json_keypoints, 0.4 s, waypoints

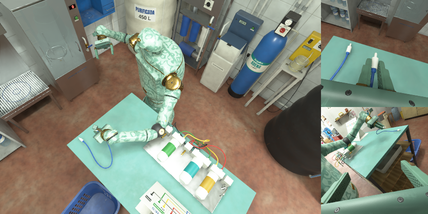R 331 -286 217, 33 89 -31, 86 -41 -29, 110. L 633 193 113, 26 -72 -65, -94 -34 -1, 14. Base. Camera 636 741 1186, -36 -38 -85, -82 56 9
{"right": {"points": [292.1, -393.6, 253.6, 275.1, -259.3, 236.0, 387.2, -313.1, 197.8]}, "left": {"points": [601.1, 278.5, 190.1, 616.6, 186.8, 112.4, 648.4, 198.3, 112.6]}, "base": [0.0, 0.0, 0.000]}

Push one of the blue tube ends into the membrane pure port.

{"right": {"points": [292.1, -393.6, 253.6, 275.2, -259.3, 235.9, 387.2, -313.2, 197.8]}, "left": {"points": [491.5, 332.6, 273.8, 506.0, 247.5, 189.8, 525.1, 253.4, 189.6]}}
